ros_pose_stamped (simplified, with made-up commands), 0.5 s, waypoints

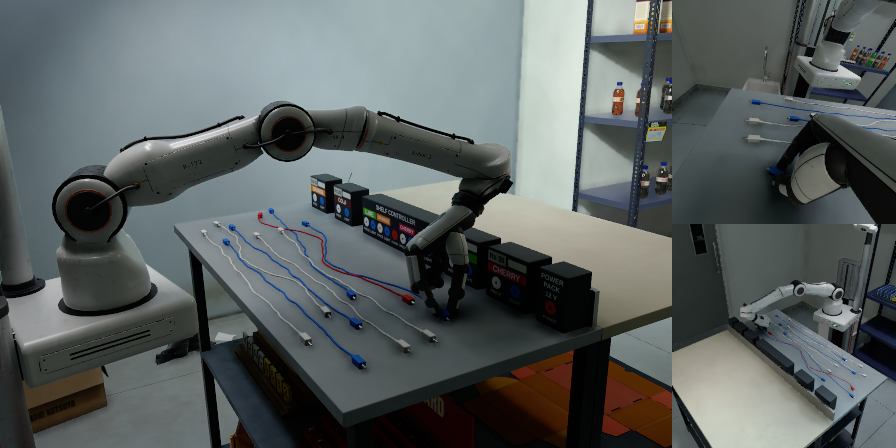R 570 -350 21, -15 -34 -93, -86 51 -5, 0, tips 21 52 177, 23 81 178, 9 61 102, -14 57 90, -30 56 81. Base. Camera -206 -1062 492, 57 77 -28, 80 -61 -4
pose: {position: {x: 0.5704, y: -0.3495, z: 0.0214}, orientation: {x: 0.482, y: -0.855, z: 0.116, w: 0.152}}
gripper: {position: 0.0000}
thumb: {thumb_x: 0.0212, thumb_y: 0.0519, thumb_z: 0.1766}
index: {index_x: 0.0231, index_y: 0.0810, index_z: 0.1781}
middle: {middle_x: 0.0087, middle_y: 0.0614, middle_z: 0.1016}
ring: {ring_x: -0.0139, ring_y: 0.0573, ring_z: 0.0902}
little: {little_x: -0.0299, little_y: 0.0563, little_z: 0.0813}
base: {forward: 0.0000, left: 0.0000, turn_left: 0.000}

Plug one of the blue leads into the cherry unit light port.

pose: {position: {x: 0.5722, y: -0.3527, z: 0.0400}, orientation: {x: 0.502, y: -0.843, z: 0.119, w: 0.150}}
thumb: {thumb_x: 0.0225, thumb_y: 0.0584, thumb_z: 0.1749}
index: {index_x: 0.0237, index_y: 0.0740, index_z: 0.1765}
middle: {middle_x: 0.0088, middle_y: 0.0618, middle_z: 0.0937}
ring: {ring_x: -0.0138, ring_y: 0.0584, ring_z: 0.0828}
little: {little_x: -0.0297, little_y: 0.0576, little_z: 0.0752}
base: {forward: -0.0001, left: 0.0001, turn_left: 0.000}
